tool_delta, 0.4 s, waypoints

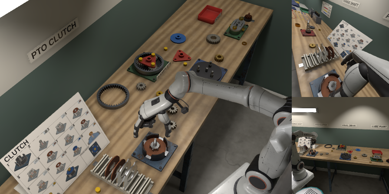R 23 1135 834, -1 98 -19, -100 -1 -3, 80, tips 22 -3 176, 22 135 178, 9 61 105, -14 57 94, -31 56 85. Base. Camera 1275, 0 73 68, 100 0 0

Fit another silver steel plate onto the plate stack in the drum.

R522515491490500552500t500500500i500500500m500499501r500500500l500500500 B500500500
